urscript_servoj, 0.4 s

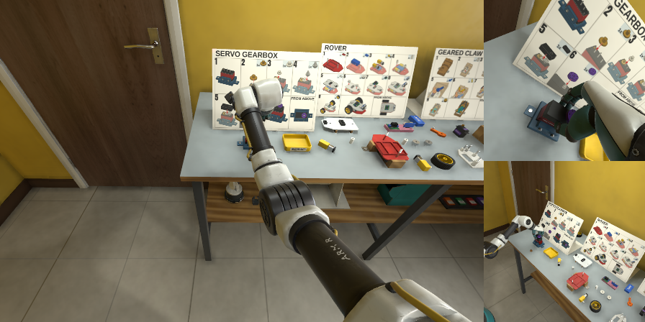R joints 62 8 56 -6 -75 16, 716 -344 874, 1 -1 -100, 93 -38 1, 26, tips 15 26 124, 24 67 125, 6 67 125, -10 43 56, -22 42 51. Torso joints 252. Base. Head -22 38. Camera 129 -35 1352, 65 -29 -70, -37 -93 4
servoj([1.0782, 0.1399, 0.9793, -0.1107, -1.3098, 0.2878])
rq_move(187)
set_thumb([0.015, 0.026, 0.124])
set_index([0.024, 0.067, 0.125])
set_middle([0.006, 0.067, 0.125])
set_ring([-0.010, 0.043, 0.056])
set_little([-0.022, 0.042, 0.051])
set_torso([0.252])
set_base([0.000, 0.000, 0.0000])
set_head([-0.3849, 0.6643])

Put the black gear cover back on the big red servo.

servoj([1.0746, 0.1395, 0.9994, -0.1122, -1.3242, 0.2859])
rq_move(226)
set_thumb([0.019, 0.059, 0.111])
set_index([0.021, 0.049, 0.120])
set_middle([0.005, 0.050, 0.119])
set_base([0.000, 0.000, -0.0003])
